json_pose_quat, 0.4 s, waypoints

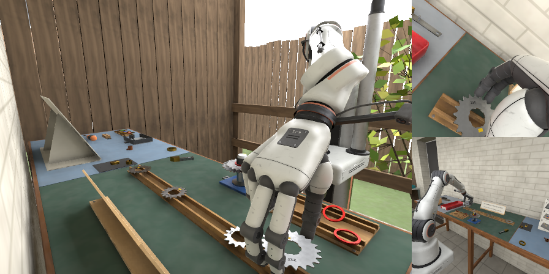R 765 335 58, 2 0 -100, 100 0 2, 82, tips 22 14 177, 34 118 178, 9 118 178, -14 57 84, -30 58 76. Base. Camera 1059 499 302, -60 -77 -22, -78 62 -2
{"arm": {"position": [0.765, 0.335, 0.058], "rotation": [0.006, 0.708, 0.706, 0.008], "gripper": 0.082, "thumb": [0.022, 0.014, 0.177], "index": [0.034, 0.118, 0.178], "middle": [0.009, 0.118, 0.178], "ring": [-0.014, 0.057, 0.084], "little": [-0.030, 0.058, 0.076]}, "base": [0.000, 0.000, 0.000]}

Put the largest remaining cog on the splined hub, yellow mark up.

{"arm": {"position": [0.721, 0.271, 0.115], "rotation": [0.008, 0.762, 0.648, 0.004], "gripper": 0.068, "thumb": [0.022, 0.023, 0.177], "index": [0.034, 0.112, 0.178], "middle": [0.009, 0.114, 0.177], "ring": [-0.015, 0.058, 0.081], "little": [-0.030, 0.058, 0.073]}}
